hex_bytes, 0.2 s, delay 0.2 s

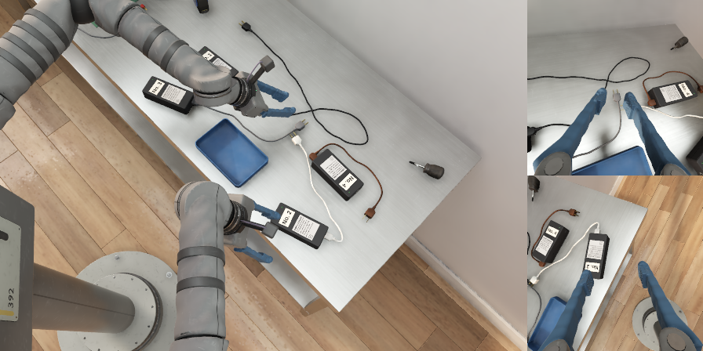R 33 917 217, 49 87 -1, -18 9 -98, 82. L 79 933 567, 67 70 25, 34 0 -94, 31. Camera 1063, 2 93 37, 100 -3 0

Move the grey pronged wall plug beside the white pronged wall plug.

done
